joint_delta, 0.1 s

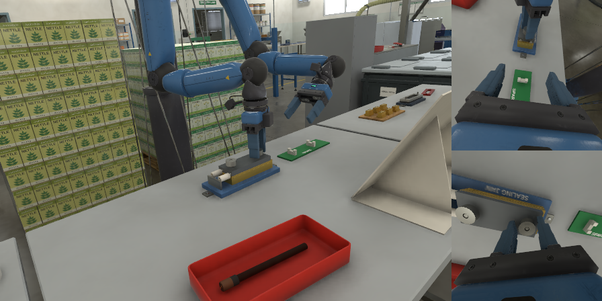R joints 5 -11 109 0 -98 -4, 367 -241 69, 0 0 -100, 2 100 0, 40. L joints -14 17 70 53 -98 81, 445 -60 129, -36 -73 -59, -90 44 0, 80. Torso joints 841. Base. Camera 667 -1016 390, -43 83 -35, 90 43 -8

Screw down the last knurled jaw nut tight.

R501500499501501394481 B500500500
